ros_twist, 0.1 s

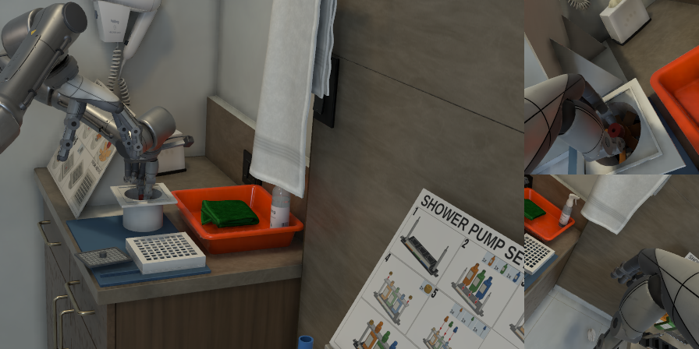R 554 -295 361, 0 0 -100, 100 0 0, 104, tips 9 -10 133, 25 112 135, 7 113 135, -11 113 131. L 755 193 87, 0 1 -100, 11 -99 -1, 12, tips 15 -31 135, 17 -71 136, 7 -47 80, -11 -44 71. Base. Camera 292 -1726 818, 35 88 -32, 93 -35 6

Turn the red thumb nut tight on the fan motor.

right_twist: {linear: {x: 0.000, y: 0.000, z: 0.000}, angular: {x: 0.00, y: 0.00, z: 0.00}}
right_gripper: {position: 0.104}
right_thumb: {thumb_x: 0.000, thumb_y: 0.000, thumb_z: 0.000}
right_index: {index_x: 0.000, index_y: 0.000, index_z: 0.000}
right_middle: {middle_x: 0.000, middle_y: 0.000, middle_z: 0.000}
right_ring: {ring_x: 0.000, ring_y: 0.000, ring_z: 0.000}
left_twist: {linear: {x: -0.009, y: 0.011, z: 0.000}, angular: {x: -0.06, y: 0.03, z: -2.01}}
left_gripper: {position: 0.000}
left_thumb: {thumb_x: 0.011, thumb_y: -0.057, thumb_z: -0.018}
left_index: {index_x: 0.009, index_y: 0.053, index_z: -0.019}
left_middle: {middle_x: 0.001, middle_y: 0.001, middle_z: -0.032}
left_ring: {ring_x: 0.000, ring_y: 0.000, ring_z: -0.021}
cmd_vel: {linear: {x: 0.000, y: 0.000}, angular: {z: 0.00}}
